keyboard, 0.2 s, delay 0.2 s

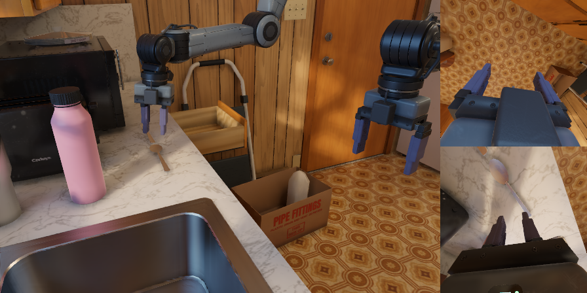R -185 326 804, -10 99 -7, 99 9 -6, 36. L 306 288 545, 0 100 0, -57 0 82, 94. Base. Camera 1343, -1 43 90, 100 2 0

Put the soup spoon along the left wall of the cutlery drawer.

R> a1 f22 w8 i2 q7 l2
